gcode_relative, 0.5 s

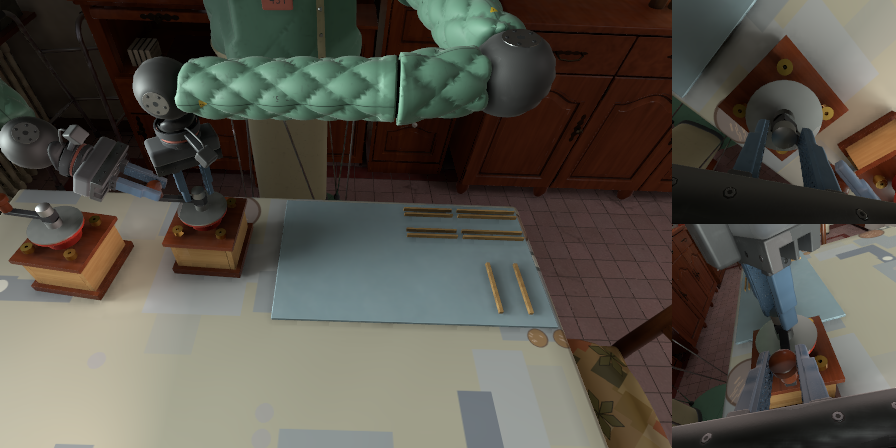R 465 -343 181, 28 86 -43, 95 -32 -1, 24. L 489 -270 183, 0 0 -100, 26 -96 0, 32. Base. Camera 1078 -175 716, -63 19 -75, 26 97 3

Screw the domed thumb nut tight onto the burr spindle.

T1 G91 G1 X0.0 Y0.0 Z0.0 A0.0 B0.0 C0.0 S19.5
T2 G91 G1 X0.4 Y-0.1 Z0.3 A0.1 B0.0 C57.0 S31.8
